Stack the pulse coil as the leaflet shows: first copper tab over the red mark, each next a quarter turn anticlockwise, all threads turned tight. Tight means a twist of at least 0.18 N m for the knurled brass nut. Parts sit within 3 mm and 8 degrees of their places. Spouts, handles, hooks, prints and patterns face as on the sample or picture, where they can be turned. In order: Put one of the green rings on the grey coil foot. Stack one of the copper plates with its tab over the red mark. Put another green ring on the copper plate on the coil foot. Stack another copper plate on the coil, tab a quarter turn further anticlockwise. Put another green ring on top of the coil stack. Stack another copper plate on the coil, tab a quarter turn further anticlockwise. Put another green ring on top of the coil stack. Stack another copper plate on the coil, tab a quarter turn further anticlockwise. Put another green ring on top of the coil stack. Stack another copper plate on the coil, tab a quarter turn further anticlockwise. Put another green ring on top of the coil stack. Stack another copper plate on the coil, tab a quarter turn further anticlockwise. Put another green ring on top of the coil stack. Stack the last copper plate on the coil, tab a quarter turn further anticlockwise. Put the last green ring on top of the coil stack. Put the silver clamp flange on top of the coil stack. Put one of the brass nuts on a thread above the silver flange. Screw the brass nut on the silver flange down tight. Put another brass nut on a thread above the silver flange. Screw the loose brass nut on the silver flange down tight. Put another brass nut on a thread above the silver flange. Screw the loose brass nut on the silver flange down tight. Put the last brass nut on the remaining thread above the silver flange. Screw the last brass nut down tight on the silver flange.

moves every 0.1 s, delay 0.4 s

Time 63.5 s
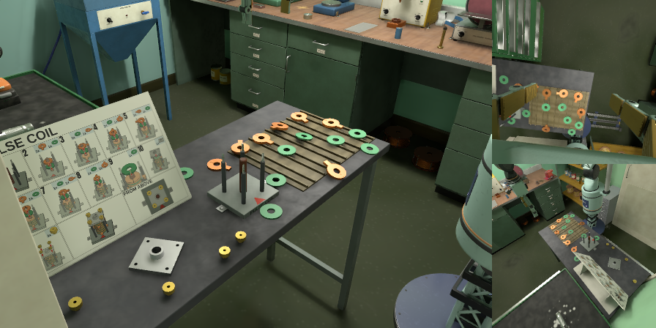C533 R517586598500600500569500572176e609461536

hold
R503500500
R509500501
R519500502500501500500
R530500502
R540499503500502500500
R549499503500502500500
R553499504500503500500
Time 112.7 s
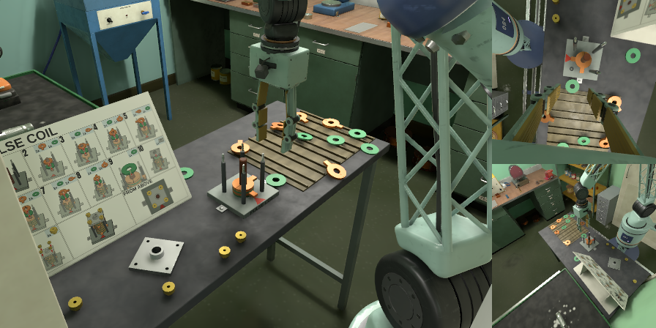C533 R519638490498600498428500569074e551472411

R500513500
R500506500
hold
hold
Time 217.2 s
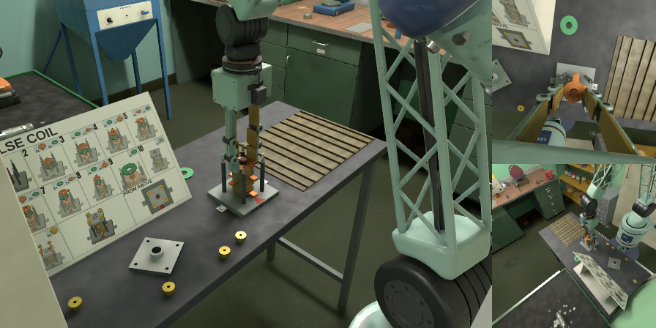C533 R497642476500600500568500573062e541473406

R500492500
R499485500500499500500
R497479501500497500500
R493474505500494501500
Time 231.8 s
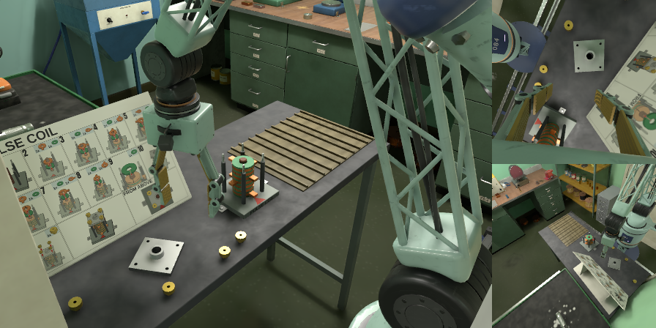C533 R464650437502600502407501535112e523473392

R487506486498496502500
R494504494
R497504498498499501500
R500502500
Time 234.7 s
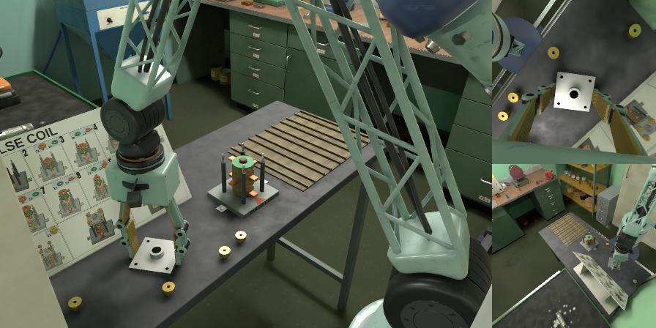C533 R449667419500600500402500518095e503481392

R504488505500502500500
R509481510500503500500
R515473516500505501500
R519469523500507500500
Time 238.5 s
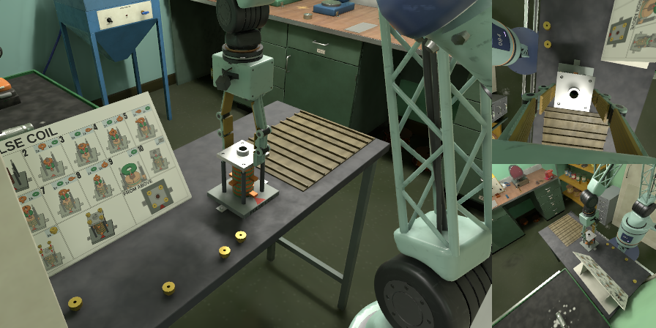C533 R497636476500600500427500568095e543471402

hold
hold
R500501500500500500511
hold
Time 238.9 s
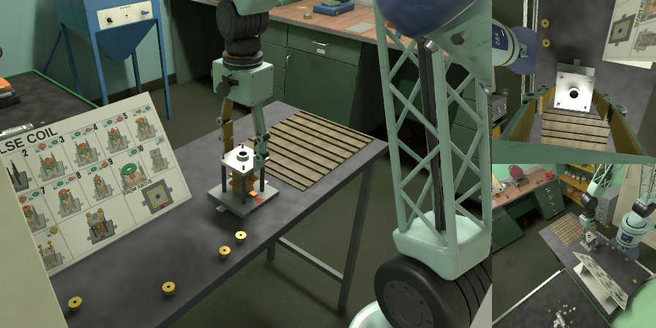C533 R497639476500600500427500568095e542472404

hold
hold
R500499500
R500494500
R500489500
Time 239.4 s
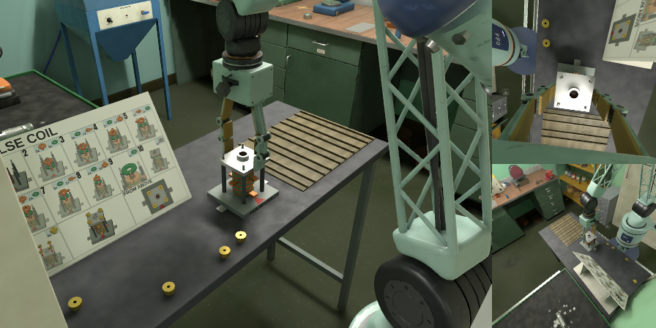C533 R497639476500600500427500568103e542472405

R500487500
R500489500
R500493500
hold
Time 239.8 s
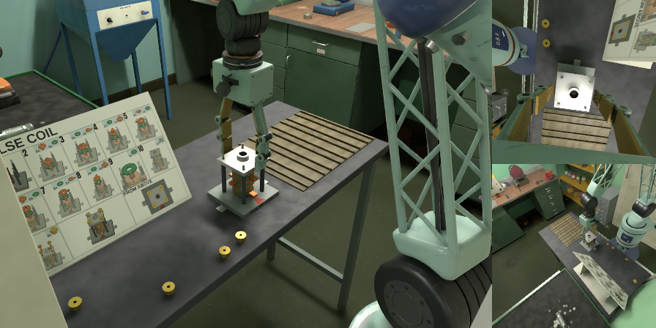C533 R497638476500600500427500568106e542472404

hold
hold
R500498499500500500460
R498496498500500500460
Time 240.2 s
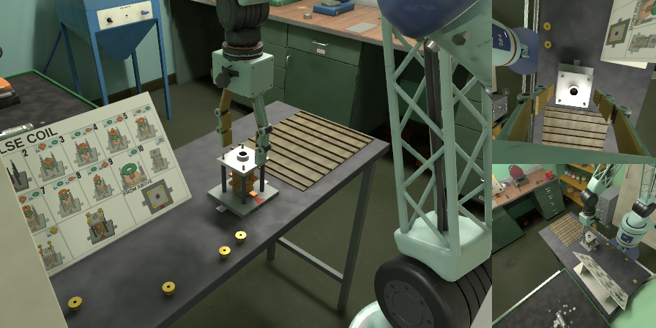C533 R497634476500600500427500568106e544470401

R494493493500500500460
R488491487500500500460
R481493478500500500460
R474497472499500501470
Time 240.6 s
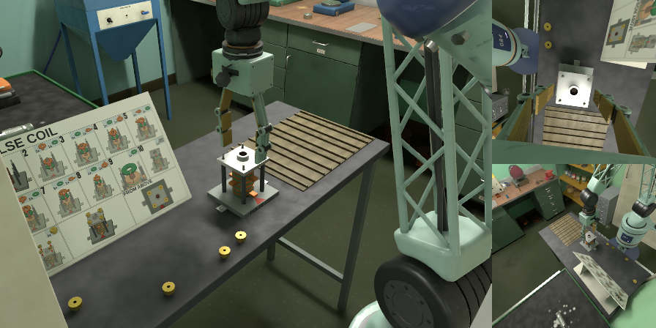C533 R497633476500600500427500568105e544470401

R470499467
R468499465
R466500463
R466502464498500502500
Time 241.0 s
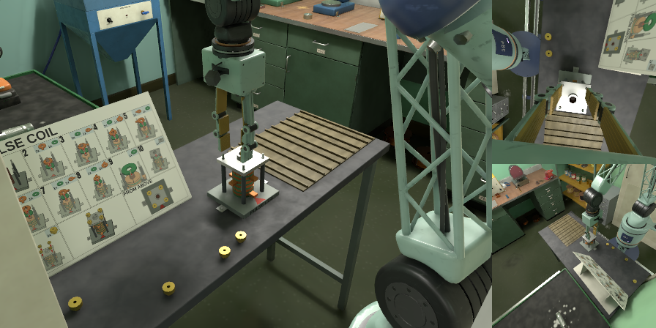C533 R491630469500600500427500569058e544469396

R466504463
R466506463497500502500
R466509463497500502500
R467511463
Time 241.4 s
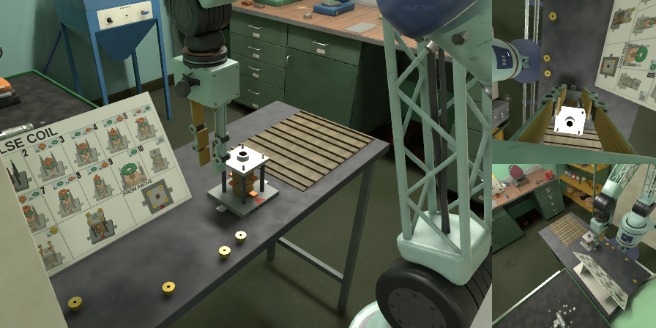C533 R477630453501600501427500569042e540468390

R467514463497500503500
R466516463
R466519463
R466521463
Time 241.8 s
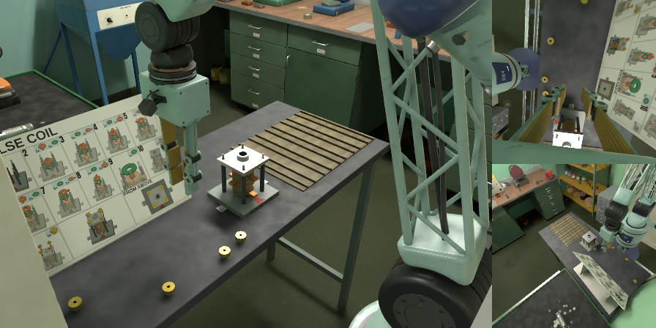C533 R463633438500600500427500569042e534469386

R467523463497500503500
R466523463
R466522463
R466520463
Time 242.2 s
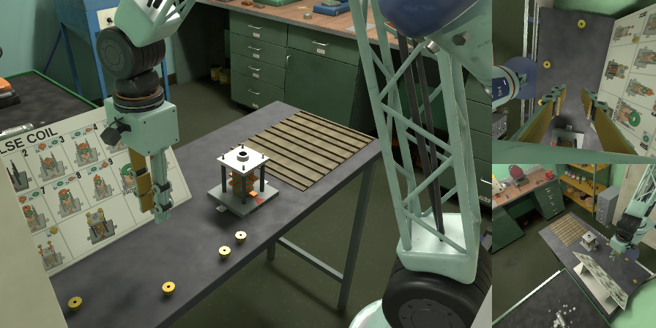C533 R448640422499600499427500569042e524471384

R467517463
R467515464497500503500
R469513467
R473510471
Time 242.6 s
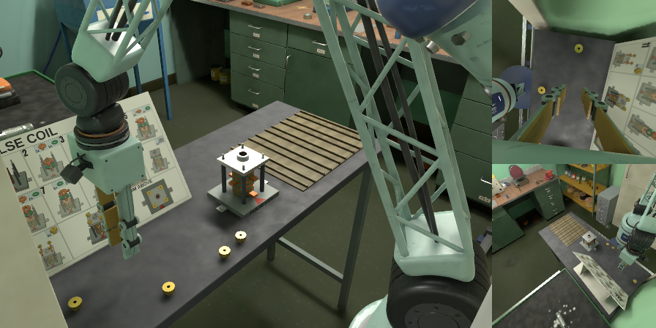C533 R434650406498600498427500569042e510476381

R479507478
R486506486
R492504493498500502500
R497502497
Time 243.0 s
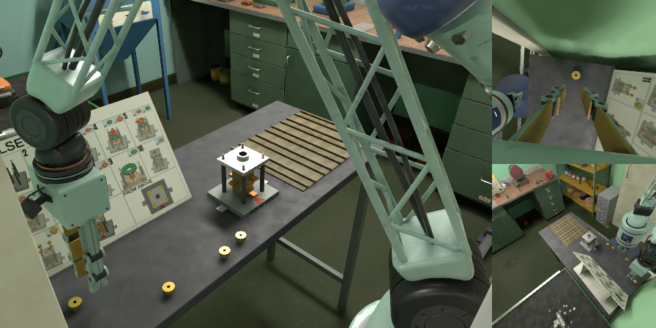C533 R421656391497600497427500569042e498481376

R500502500
hold
hold
hold
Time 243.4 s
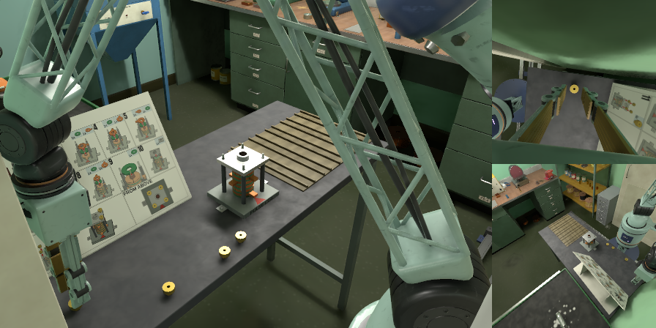C533 R415658386496600496427500569042e493483374

R499502500
R499506500
R499510499
R499513499
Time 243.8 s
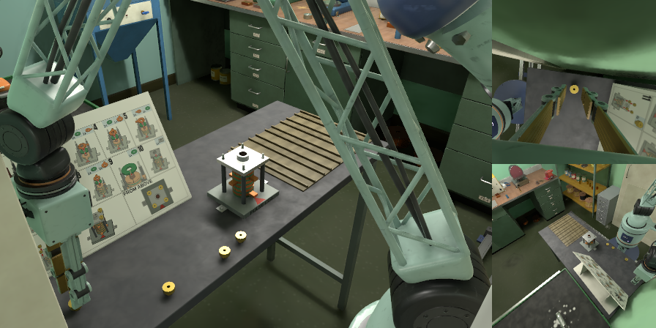C533 R415658386495600495428500569042e493483374

R499512499
R500508500
hold
hold
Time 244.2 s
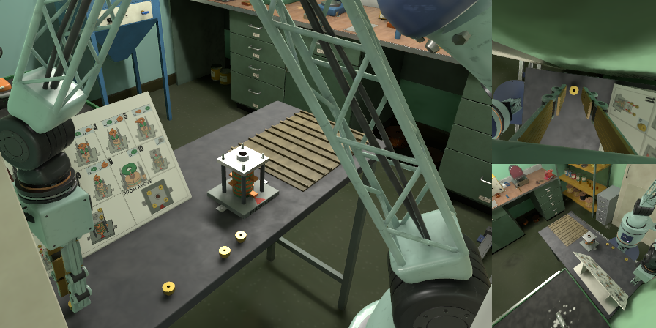C533 R415661385496600495427500569042e491484374

R500500500
hold
R500500500500500500472
hold
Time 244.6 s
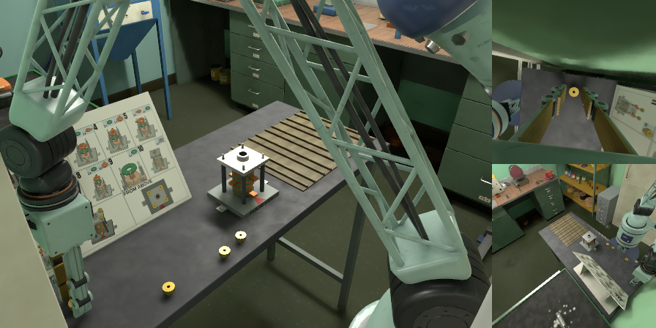C533 R415664385495600495427500569042e489486375

hold
hold
hold
hold
hold
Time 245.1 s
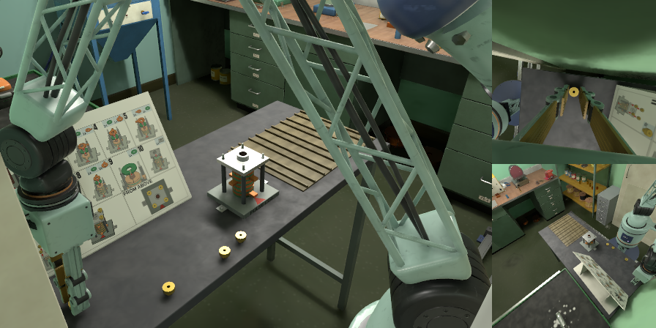C533 R415664385495600495427500569025e489486375

hold
hold
hold
R500499500
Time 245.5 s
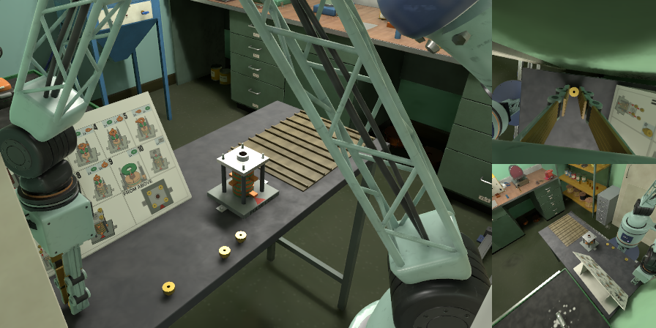C533 R415664385495600495427500569024e489486375

R502497502
R507494507500497500500
R514492513500494500500
R522488520500492500500
R528485527500490500500
R533482532500487499500
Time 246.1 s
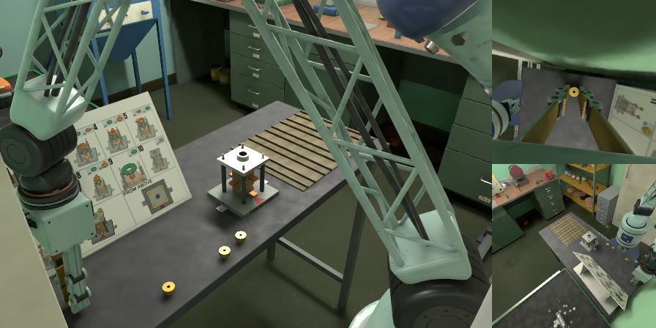C533 R415663386495600495427500568023e489485375

R536481534501486498500
R537478535501486498500
R537477534501486498500
R536476535501486498500
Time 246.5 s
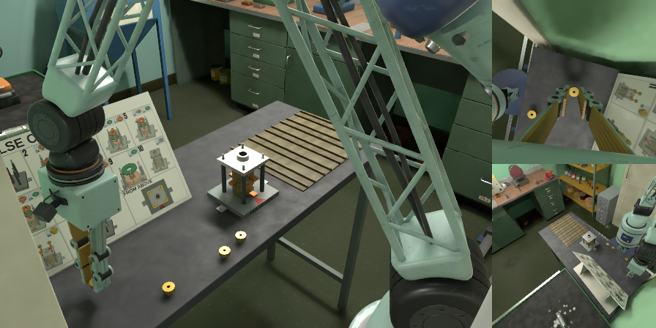C533 R426658396495600494418499558023e498481379

R536477535502486498500
R537477535502486498500
R537476535502485498500
R537477535502485498500
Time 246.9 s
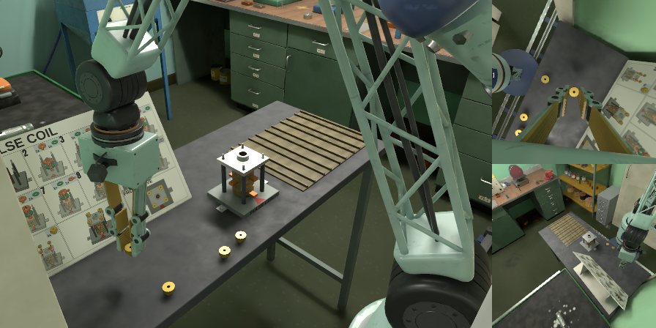C533 R441648410496600492408499539023e513475384

R537478535501486497500
R537481535501486497500
R537483535502486498500
R536486535502486498500
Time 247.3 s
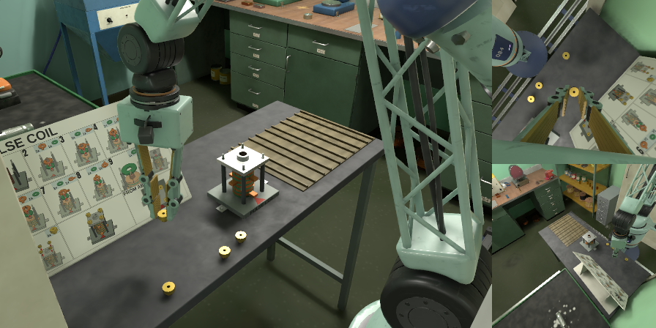C533 R457638425497600492402498518023e527471386

R536488535502485498500
R536493536502485497500
R537495535502486497500
R534498533502487498500
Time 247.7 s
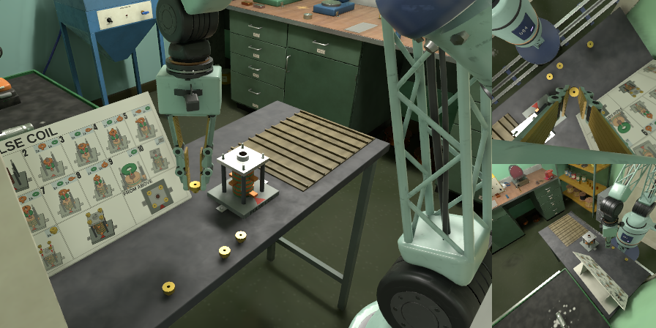C533 R473630440498600492400498497023e538468387

R530499529502488498500
R522502522502491498500
R515505516502494498500
R508505509501497498500
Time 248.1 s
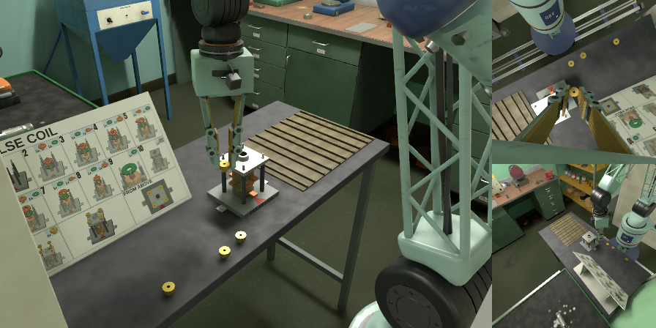C533 R488627455500600492403498476023e545467390

R502503503
R499502501
R499501500501500499500
R500500500
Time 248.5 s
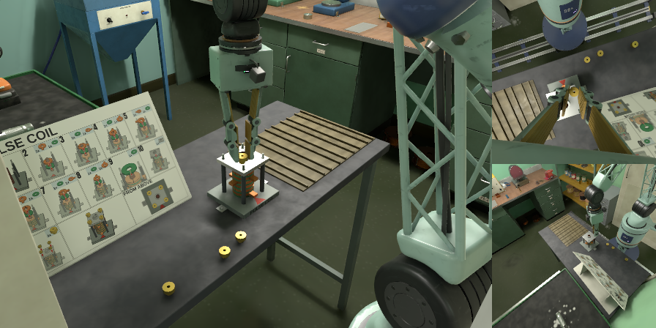C533 R497628463501600493406499465023e547468394

hold
hold
hold
R500502501
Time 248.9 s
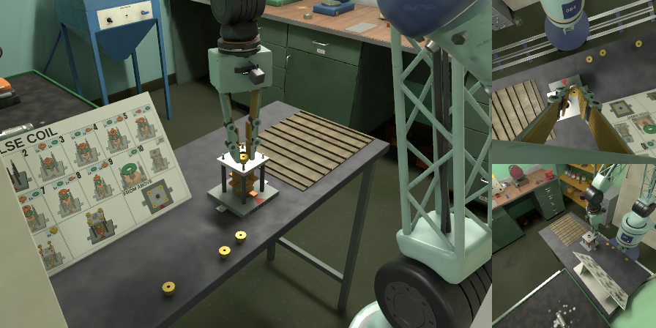C533 R497629463503600493407501464023e546468395

R500504501500500501500
R500505501
R500505500
R500506500
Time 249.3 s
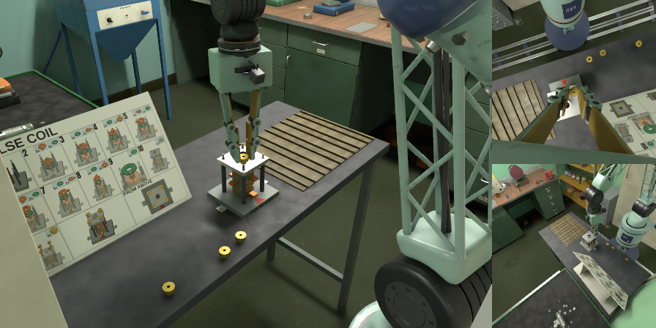C533 R497629463503600494407500465023e546468394

R500507500
R500506500
R500505500
hold
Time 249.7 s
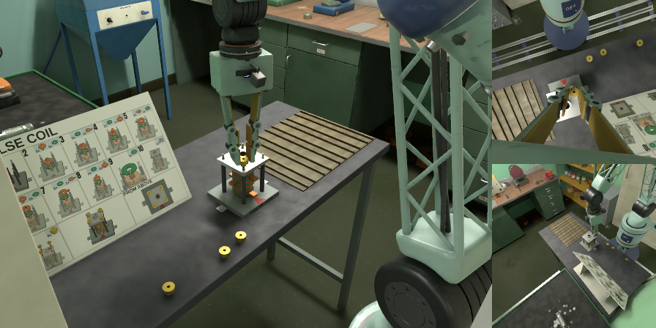C533 R497631464502600493407500464023e546469396

hold
R500502500500500500510
hold
hold
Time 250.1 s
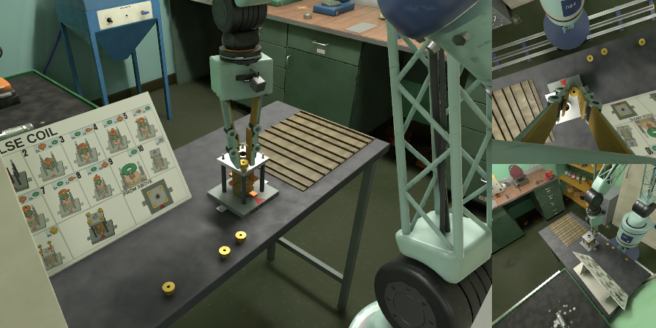C533 R497633463502600494407500465023e545469397

hold
R500500500501500500500
R500499499503500501500
R500498498504500502500
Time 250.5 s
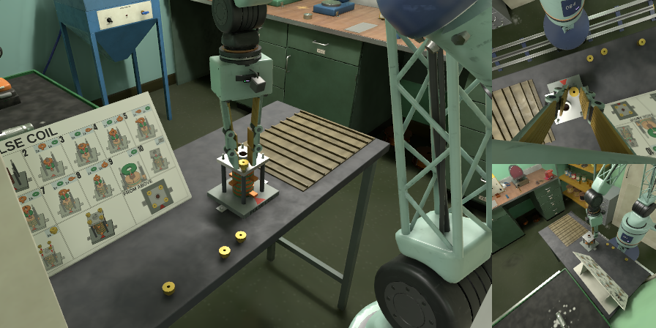C533 R497634464502600493407500464034e545469397

R501497498505500502500
hold
hold
hold
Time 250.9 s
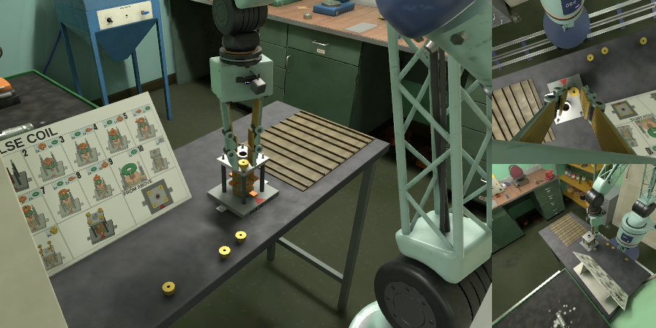C533 R497634463501600496406500465034e545469396

R500499500500500500500
hold
hold
R500500500500500500487
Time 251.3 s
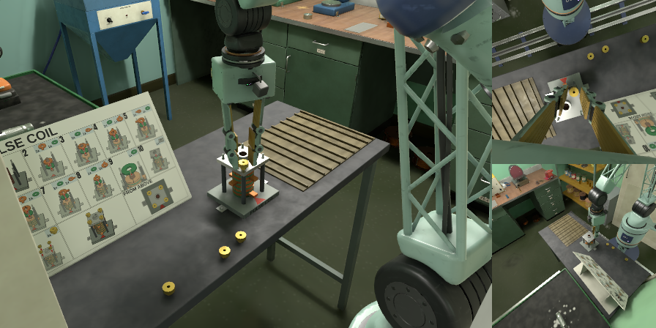C533 R498633463500600500407500464034e547468392

hold
hold
hold
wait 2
R500500500500501500494
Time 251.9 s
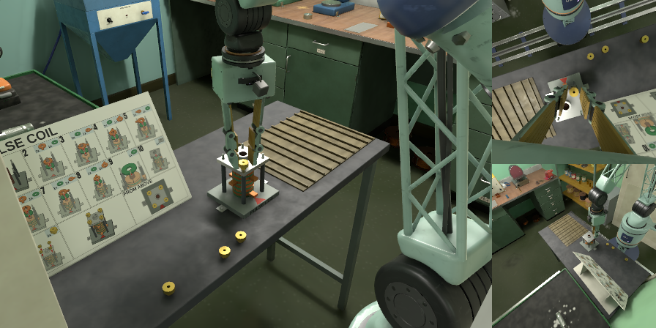C533 R498633463500600500407500464033e547468392

R500502500500508500500
R500504500500516500500
R500504500500527500500
R500504500500536500500
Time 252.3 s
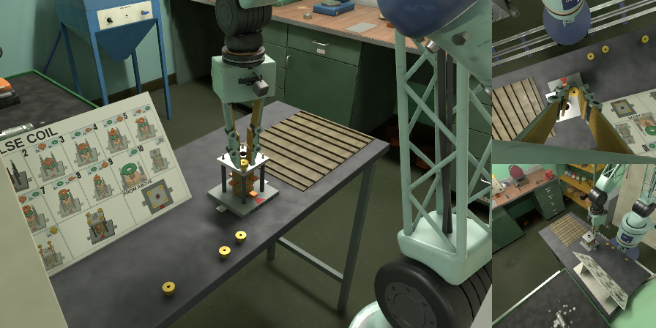C533 R498633463500600500407500464024e547468392

R500504500500541500500
R500504500500541500500
R500504500500541500500
R500504500500541499500
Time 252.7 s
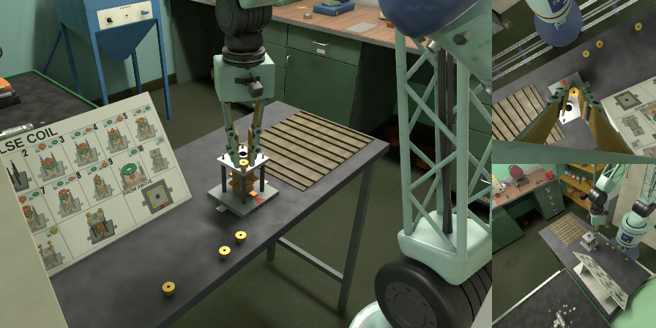C533 R498633463500600500401500487024e547468392

R500504500500541500500
R500504500500541500500
R500504500500541500500
R500504500500542500500
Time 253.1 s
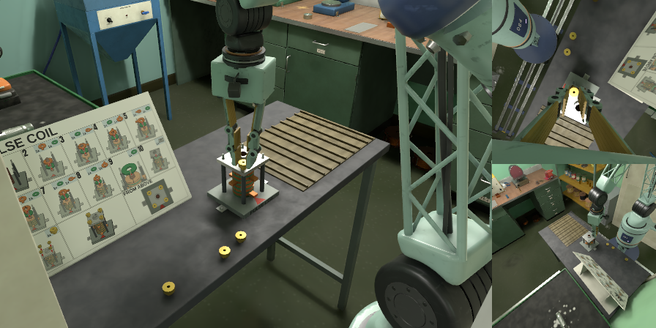C533 R498633463500600500411500546024e547468392

R500504500500542500500
R500504500500541500500
R500504500500541500500
R500504500500541500500
